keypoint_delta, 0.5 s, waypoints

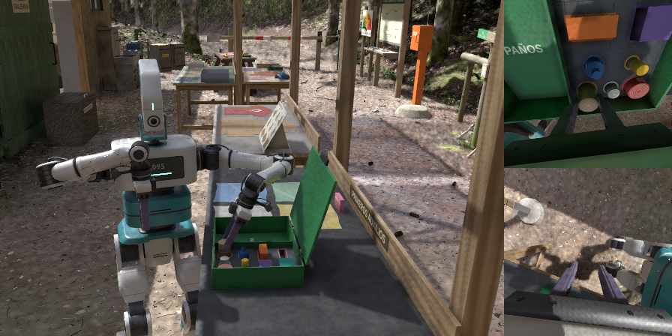R -367 706 1447, -1 100 0, -33 0 94, 51. L -93 824 1519, -42 90 -7, 14 -1 -99, 46. Base. Camera 903, 0 33 94, 100 -1 0

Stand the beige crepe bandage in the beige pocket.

R500500500 L500512500499500504500499495 B500500500
